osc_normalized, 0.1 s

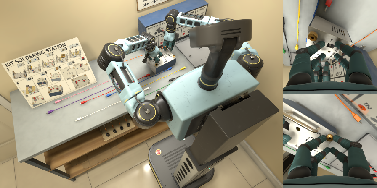R 561 -170 87, -7 7 -100, 59 -80 -9, 14, tips 19 -16 131, 19 15 131, -19 8 131, -19 -6 131. L 525 -48 92, 18 -32 -93, 87 49 0, 22, tips 19 19 131, 19 -19 131, -19 -19 131, -19 19 131. Base. Camera -211 353 963, 51 -20 -84, -43 -90 -5

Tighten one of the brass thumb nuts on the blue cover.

[0.005, -0.013, 0.002, 0.004, -0.031, 0.190, 0.59, 0.000, -0.016, 0.000, 0.000, 0.012, 0.000, 0.000, 0.023, 0.001, 0.000, -0.023, 0.001, 0.000, 0.000, 0.000, 0.000, 0.000, 0.000, 0.58, 0.000, 0.000, 0.000, 0.000, 0.000, 0.000, 0.000, 0.000, 0.000, 0.000, 0.000, 0.000, 0.000, 0.000, 0.000]
